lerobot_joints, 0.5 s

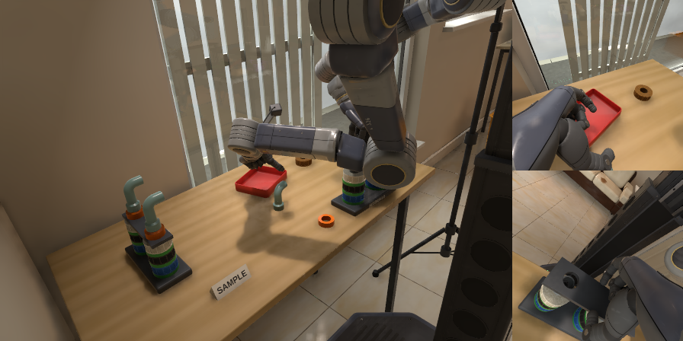R joints 29 71 -111 105 103 -82 -102, 228 -82 154, 0 0 -100, -100 5 0, 27, tips 17 17 108, 17 75 107, 6 45 63, -10 43 56, -22 42 51. L joints 94 -22 -69 100 29 -80 -28, 423 81 112, -10 -59 -80, -99 17 0, 43, tips 15 -7 120, 15 -86 120, 6 -43 74, -10 -40 66, -21 -39 60. Torso joints 656. Base. Camera -208 634 534, 70 -54 -46, -65 -76 -9
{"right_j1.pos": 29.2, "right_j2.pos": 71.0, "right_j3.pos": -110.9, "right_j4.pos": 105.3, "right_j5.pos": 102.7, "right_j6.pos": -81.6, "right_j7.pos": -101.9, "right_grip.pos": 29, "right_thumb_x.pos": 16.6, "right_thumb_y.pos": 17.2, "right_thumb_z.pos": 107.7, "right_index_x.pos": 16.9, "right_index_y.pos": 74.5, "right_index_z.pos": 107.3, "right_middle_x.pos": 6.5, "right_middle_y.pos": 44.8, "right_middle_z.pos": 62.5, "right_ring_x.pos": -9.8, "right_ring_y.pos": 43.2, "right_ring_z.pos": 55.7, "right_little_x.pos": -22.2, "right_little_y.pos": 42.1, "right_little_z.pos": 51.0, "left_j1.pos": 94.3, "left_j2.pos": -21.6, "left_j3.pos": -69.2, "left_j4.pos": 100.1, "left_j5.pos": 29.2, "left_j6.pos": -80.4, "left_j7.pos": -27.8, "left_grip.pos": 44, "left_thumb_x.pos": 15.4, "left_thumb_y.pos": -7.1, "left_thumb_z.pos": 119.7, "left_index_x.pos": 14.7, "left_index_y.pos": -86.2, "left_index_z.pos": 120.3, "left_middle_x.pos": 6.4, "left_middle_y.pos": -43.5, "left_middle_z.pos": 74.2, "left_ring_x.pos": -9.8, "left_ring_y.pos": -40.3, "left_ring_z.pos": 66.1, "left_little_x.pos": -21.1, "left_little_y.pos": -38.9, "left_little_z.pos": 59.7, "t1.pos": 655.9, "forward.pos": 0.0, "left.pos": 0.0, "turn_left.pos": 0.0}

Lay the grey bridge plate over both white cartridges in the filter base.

{"right_j1.pos": 29.3, "right_j2.pos": 69.3, "right_j3.pos": -112.2, "right_j4.pos": 103.7, "right_j5.pos": 101.7, "right_j6.pos": -80.7, "right_j7.pos": -102.9, "right_grip.pos": 13, "right_thumb_x.pos": 17.3, "right_thumb_y.pos": 28.7, "right_thumb_z.pos": 105.5, "right_index_x.pos": 18.5, "right_index_y.pos": 64.0, "right_index_z.pos": 103.0, "right_middle_x.pos": 6.5, "right_middle_y.pos": 44.9, "right_middle_z.pos": 62.5, "right_ring_x.pos": -9.9, "right_ring_y.pos": 43.5, "right_ring_z.pos": 55.6, "right_little_x.pos": -21.9, "right_little_y.pos": 42.1, "right_little_z.pos": 51.0, "left_j1.pos": 94.3, "left_j2.pos": -21.6, "left_j3.pos": -69.2, "left_j4.pos": 100.1, "left_j5.pos": 29.2, "left_j6.pos": -80.4, "left_j7.pos": -27.8, "left_grip.pos": 45, "left_thumb_x.pos": 15.3, "left_thumb_y.pos": -7.8, "left_thumb_z.pos": 119.2, "left_index_x.pos": 14.8, "left_index_y.pos": -86.2, "left_index_z.pos": 120.3, "left_middle_x.pos": 6.4, "left_middle_y.pos": -43.4, "left_middle_z.pos": 74.1, "left_ring_x.pos": -9.8, "left_ring_y.pos": -40.4, "left_ring_z.pos": 65.7, "left_little_x.pos": -20.9, "left_little_y.pos": -39.3, "left_little_z.pos": 59.5, "t1.pos": 656.0, "forward.pos": 0.0, "left.pos": -0.1, "turn_left.pos": 0.0}
